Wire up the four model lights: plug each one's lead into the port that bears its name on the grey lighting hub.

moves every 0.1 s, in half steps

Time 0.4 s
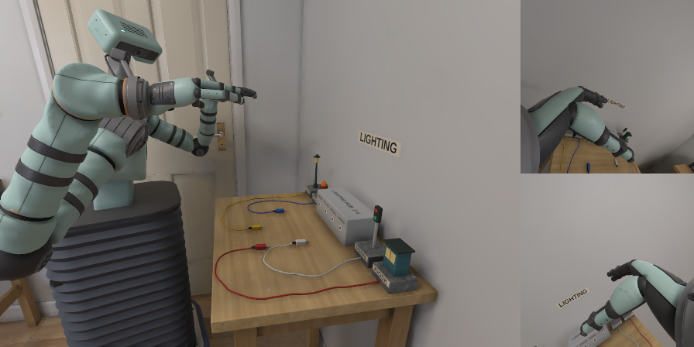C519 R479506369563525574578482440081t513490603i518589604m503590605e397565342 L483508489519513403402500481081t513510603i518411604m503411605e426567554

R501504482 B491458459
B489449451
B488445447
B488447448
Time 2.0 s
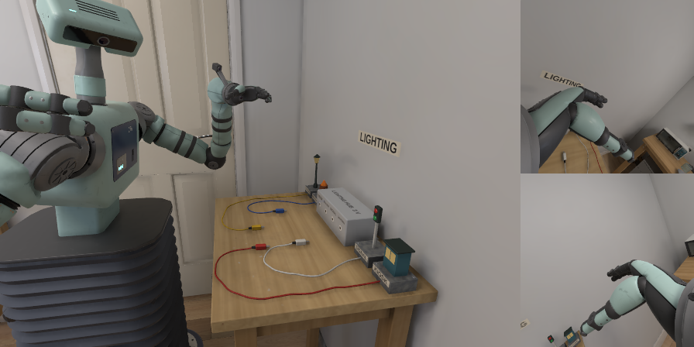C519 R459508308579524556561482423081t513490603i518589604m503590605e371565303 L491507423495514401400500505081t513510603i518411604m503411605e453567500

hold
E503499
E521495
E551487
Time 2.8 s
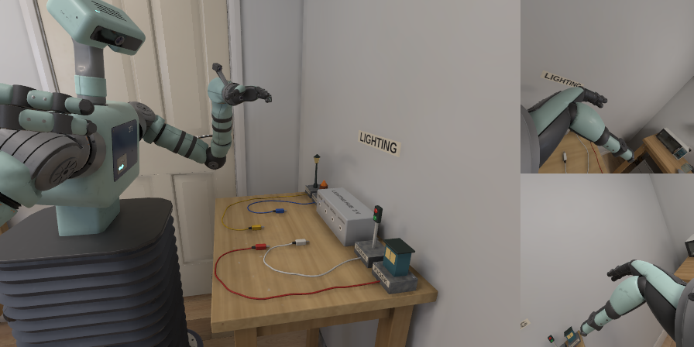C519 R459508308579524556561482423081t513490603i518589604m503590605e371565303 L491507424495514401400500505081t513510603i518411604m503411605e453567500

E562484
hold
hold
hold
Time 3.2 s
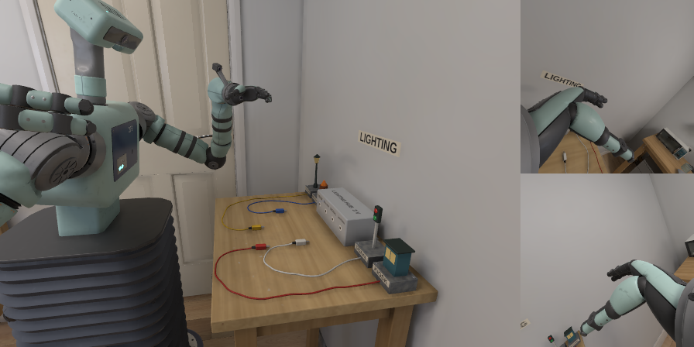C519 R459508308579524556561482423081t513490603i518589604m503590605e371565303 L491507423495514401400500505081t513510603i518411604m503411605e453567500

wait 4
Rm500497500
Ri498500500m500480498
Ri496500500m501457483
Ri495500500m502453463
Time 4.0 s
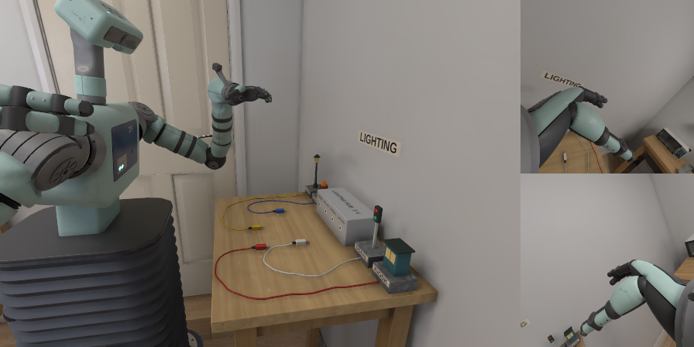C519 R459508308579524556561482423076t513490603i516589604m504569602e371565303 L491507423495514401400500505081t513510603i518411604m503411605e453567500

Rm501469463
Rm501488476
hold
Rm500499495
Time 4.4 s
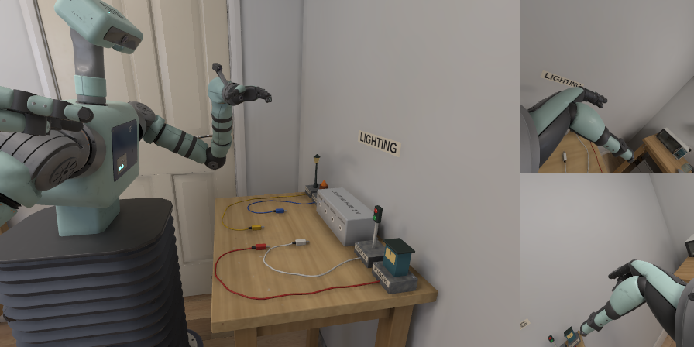C519 R459508308579524556561482423060t513490603i513587604m505537566e371565303 L491507423495514401400500505081t513510603i518411604m503411605e453567500

hold
R500498504
R508502506498496500500
R520510514494488500500
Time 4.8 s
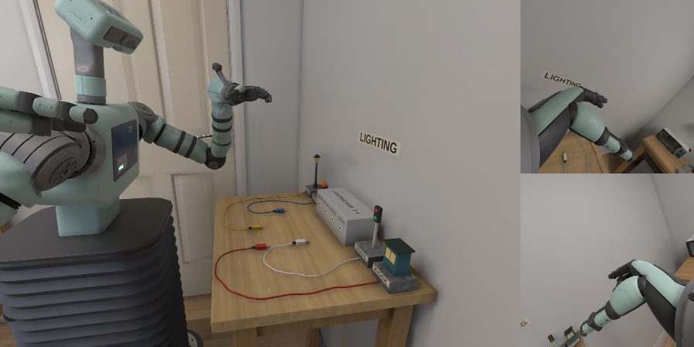C519 R460508308578524557562482423060t513490603i513587604m505537563e372565303 L491507423495514401400500505081t513510603i518411604m503411605e453567500

R536518522492482500500
R550522532488478500500e552516488
R560526544482472498500e566518488
R568530560478466496500e574522492
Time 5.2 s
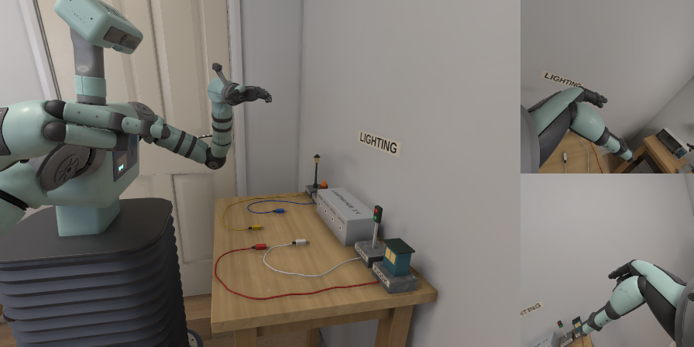C519 R471514315567530567574475437060t513490603i513587604m505537563e383569301 L491507423495514401400500505081t513510603i518411604m503411605e453567500

R576532576474462494500e584518492
R578534594468458492500e594514492
R578534610462454488500e604508496
R576534626458450484500e608498500
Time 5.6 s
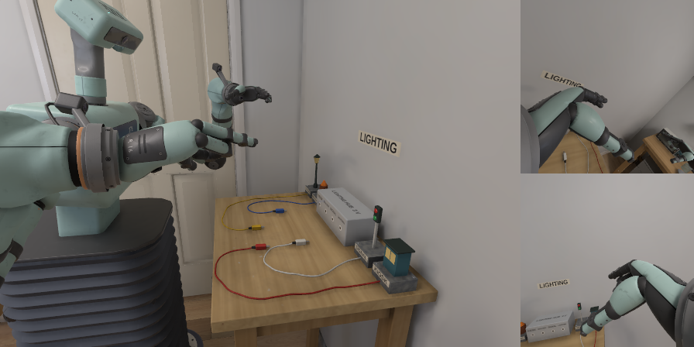C519 R488523335546544577587459472060t513490603i513587604m505537563e403572300 L491507423495514401400500505081t513510603i518411604m503411605e453567500

R568534636452450480500e610490504
R554536644448448476500
R542538644446448472500
R532542640442448468500e604464514
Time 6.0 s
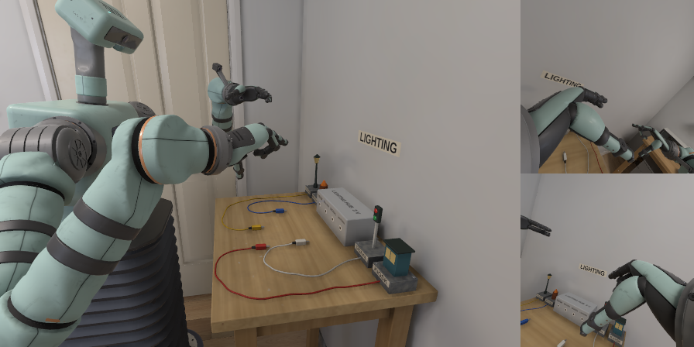C519 R501532366526566570579443524060t513490603i513587604m505537563e428569301 L491507423495514401400500505081t513510603i518411604m503411605e453567500

R522548632442450464500e594454514
R512554616442452464500e584450516
R508556598444454464500e576448516
R506558578446456464500e568444516
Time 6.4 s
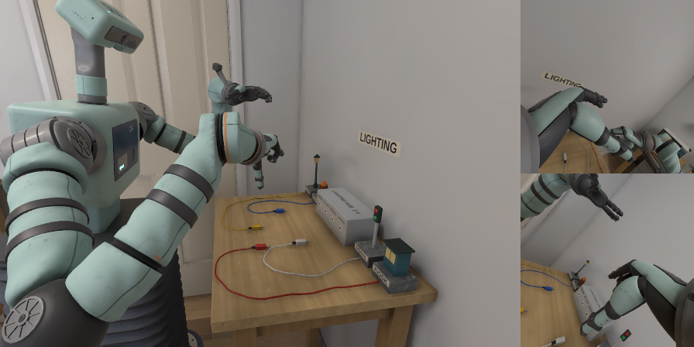C519 R505545391525586545545449573060t513490603i513587604m505537563e447558305 L491507423495514401400500505081t513510603i518411604m503411605e453566500

R504558558448460466500e556446514
R504554542452464468500e546448514
R506548528458466470500e538452514
R506542516464472476500e530458510
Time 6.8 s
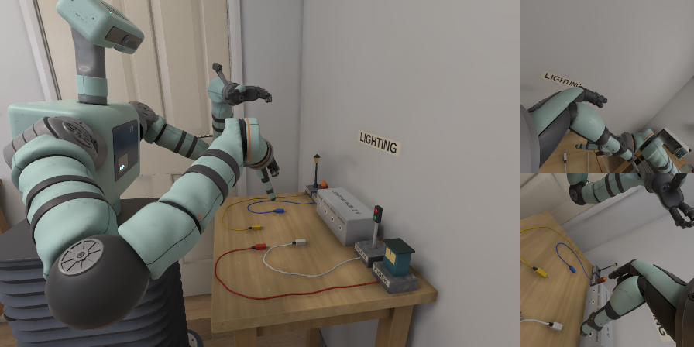C519 R507557399536590523515470594060t513490603i513587604m505537563e457547307 L491507424495514401400500505081t513510603i518411604m503411605e453566500

R506536506468478480500e522464508
R506526500474482484500e516470506
R504518498482486488500e512478506
R502510500490492494500e508488504
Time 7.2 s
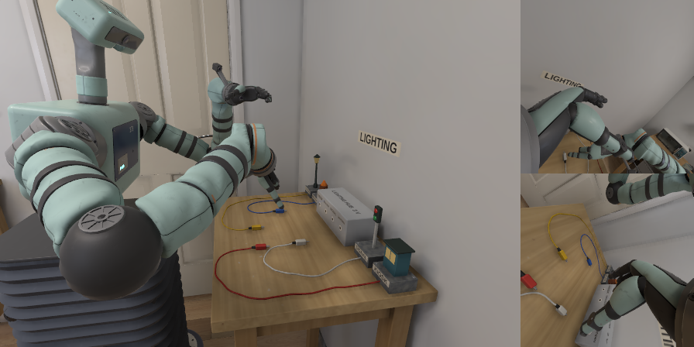C519 R509565400546588510496491600060t513490603i513587604m505537563e460540308 L491507424495514401400500505081t513510603i518411604m503411605e453567500

R500502500496496498500
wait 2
R496496502
hold
R498498502t500503501i500497501
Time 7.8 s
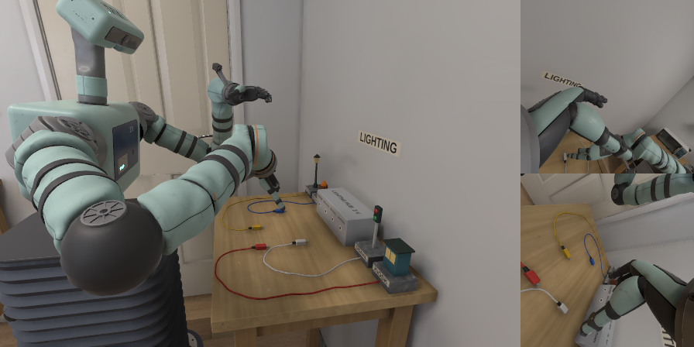C519 R510566399548588508493494600060t513490603i513587604m505537563e461539309 L491507424495514401400500505081t513510603i518411604m503411605e453567500

R502506502t500508501i500491501
R508514502t500511501i500488501
R512522502500498500500t500512501i500490500
R514528502498496498500t500511500
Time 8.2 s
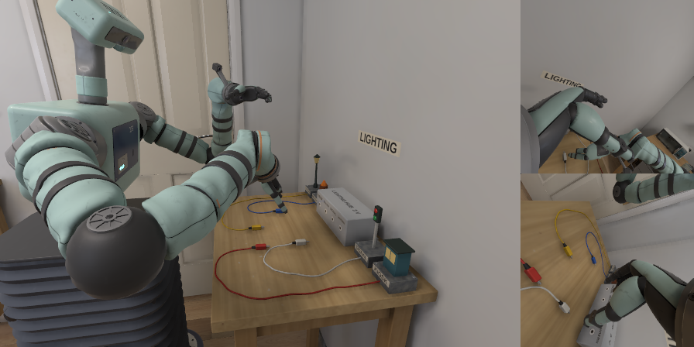C519 R512570400547588509492494600043t513500605i513575607m505537563e461541310 L491507424495514401400500505081t513510603i518411604m503411605e453567500

R514528504t500510500i500494499
R514528504500498500500t500506500i500497500m500500499
R514528504500498500500t501520498i501481498m500500497
R514528504500498500500t500502500i500498500m500499500
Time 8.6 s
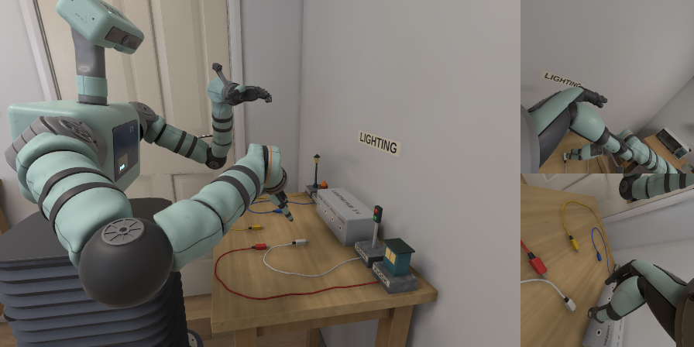C519 R515577400547588509490495599028t513511605i513567606m505537562e462546312 L491507424495514401400500505081t513510603i518411604m503411605e453567500

R514524504500498500500t500515497i501485497m500500499
R510520504500498498500t499492500i499508500m500500501
R508516502
R504512502
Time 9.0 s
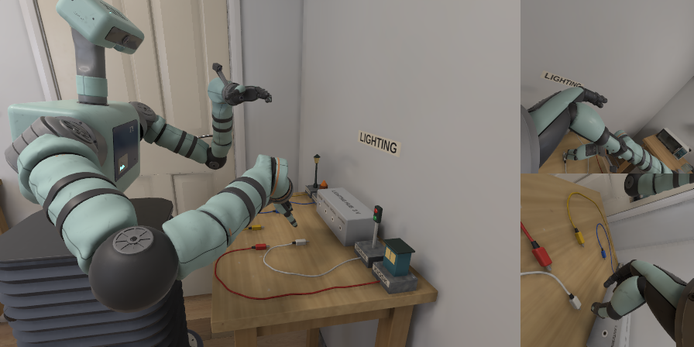C519 R519582401548587510488495599024t513514604i513565605m505537562e462549314 L491507424495514401400500505081t513510603i518411604m503411605e453567500

hold
Ri500501500
R498496500
hold
R500500502t500505500i500496500
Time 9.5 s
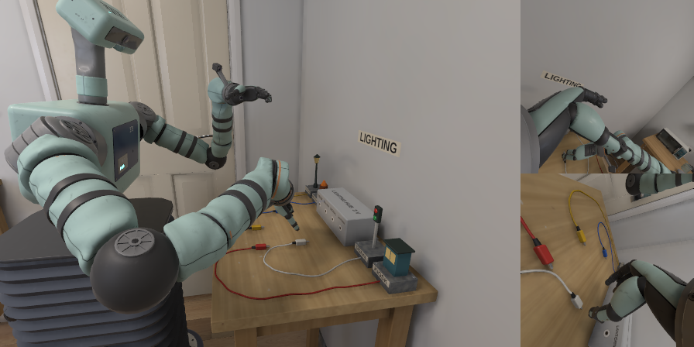C519 R519583401548587510488495599031t512509604i512569605m505537562e462550314 L491507424495514401400500505081t513510603i518411604m503411605e453567500

R504516502500498500500t500506500i500495500
R510534502i500495500
R512542502t500504500i500495500
R512542502500498500500t500504500i500495500
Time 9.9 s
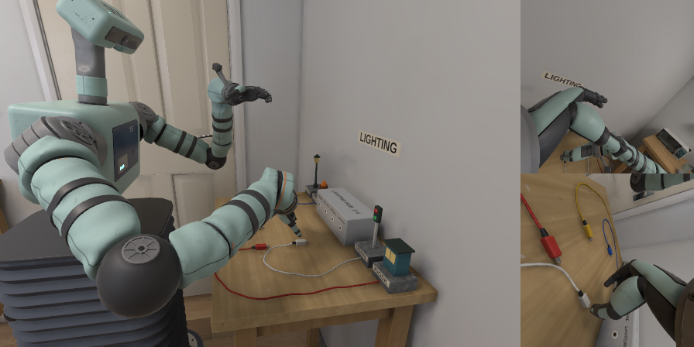C519 R521590401547587511487495599023t512515604i512564605m505537562e462554316 L491507424495514401400500505081t513510603i518411604m503411605e453567500

R508536502i500495500
R506526502t500504500i500495500
R504516502t500504500i500495500
R500510502t500504500i500495500
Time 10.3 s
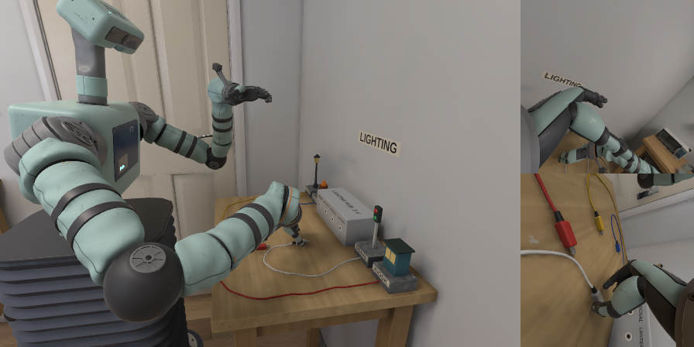C519 R523597401547588511486495599016t513519604i513558605m505537562e462557318 L491507424495514401400500505081t513510603i518411604m503411605e453566500

R498504500t500504500i500495500
R498498500t500504500i500495500
Rt500504500i500495500
Rt501504500i501495500
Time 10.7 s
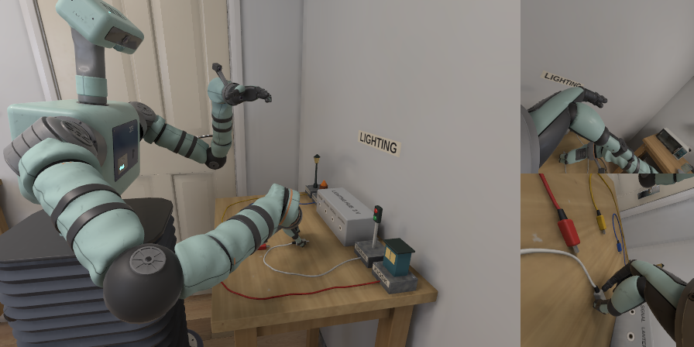C519 R523598401547587511487495599009t512523604i513553605m505537562e461558318 L491507424495514401400500505081t513510603i518411604m503411605e453567500

Rt501504500i501495500
Rt501505500i501495500
Rt500505500i500495500
Rt500502499i500497499
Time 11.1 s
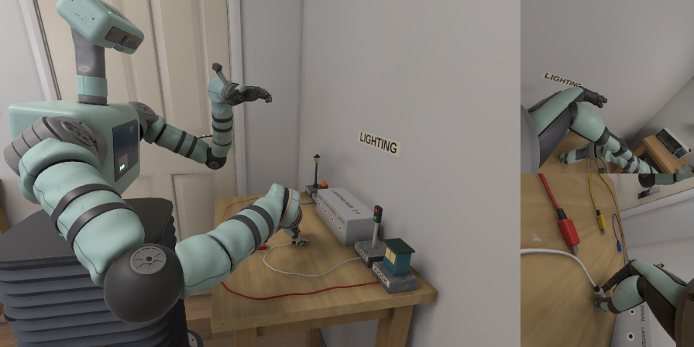C519 R523598401547587511487495599004t512526605i514549606m505537562e461558318 L491507424495514401400500505081t513510603i518411604m503411605e453567500

Rt501506498i501494497m500500499
Rt501507498i501493497m500500497
Rt501505499i501496499
Rm500500497
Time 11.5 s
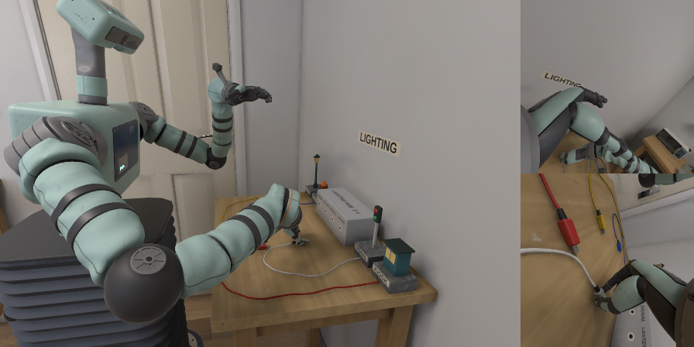C519 R523598401547587511487495599004t512526605i513548605m505537560e461558318 L491507424495514401400500505081t513510603i518411604m503411605e453567500

R496494502m500500497
hold
hold
hold
